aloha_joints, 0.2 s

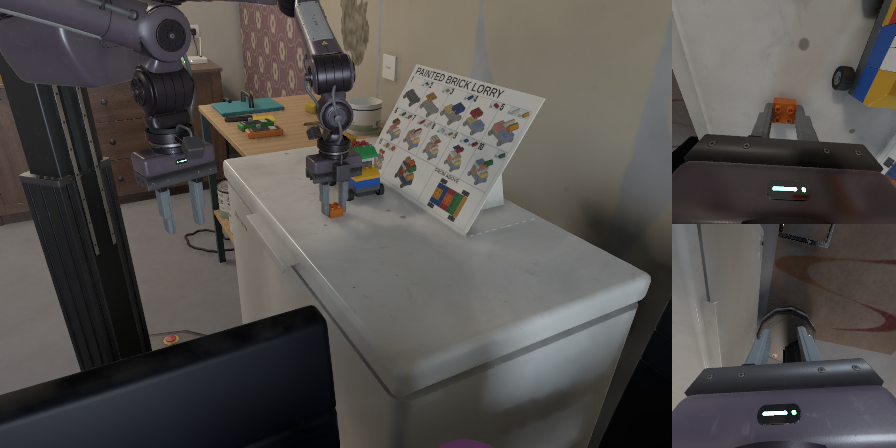R joints 104 60 -120 124 -71 -4 3, 362 -230 123, 0 0 -100, -50 -86 0, 38. L joints 87 16 -119 75 -62 4 105, 505 98 19, 0 0 -100, 72 69 0, 30. Torso joints 810. Base. Camera 802 -813 475, -27 84 -46, 95 31 0
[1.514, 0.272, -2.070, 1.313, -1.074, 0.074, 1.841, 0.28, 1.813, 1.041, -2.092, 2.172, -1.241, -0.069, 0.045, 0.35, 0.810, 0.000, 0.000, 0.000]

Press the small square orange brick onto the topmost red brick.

[1.542, 0.293, -2.053, 1.353, -1.100, 0.076, 1.852, 0.18, 1.813, 1.042, -2.092, 2.172, -1.241, -0.069, 0.045, 0.35, 0.810, 0.000, 0.000, 0.000]
